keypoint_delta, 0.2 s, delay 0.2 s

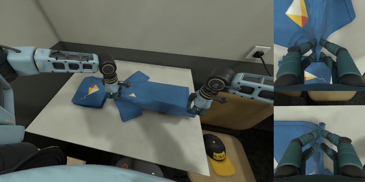R 285 474 251, 0 100 0, -20 0 -98, 0, tips 18 -7 132, 19 10 131, -19 9 132, -19 -8 132. L -119 473 335, 0 100 0, -20 0 -98, 0, tips 19 6 131, 19 -10 132, -19 -12 132, -19 4 132. Base. Head 11 52. Camera 1355, 0 78 62, 100 0 0

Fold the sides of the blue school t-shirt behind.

R510442550499500496501500505t500530480i500458468m500459466r500541466 L510443550t500471480i500543466m500542467r500458463 B500500500
